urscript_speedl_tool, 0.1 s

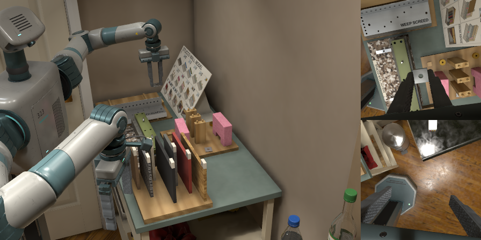R -184 766 870, 0 100 0, -19 0 -98, 128. L -141 867 1819, 1 100 1, 96 -1 27, 31. Base. Camera 1146, -2 51 86, 100 4 0

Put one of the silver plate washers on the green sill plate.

speedl(in_tool([-0.004, -0.001, -0.001, 0.00, 0.00, 0.00]), a=5) # right
rq_move(0) # right
speedl(in_tool([-0.024, -0.134, 0.138, 0.01, -0.02, -0.05]), a=5) # left
rq_move(255) # left
set_base([0.000, 0.000, 0.00])
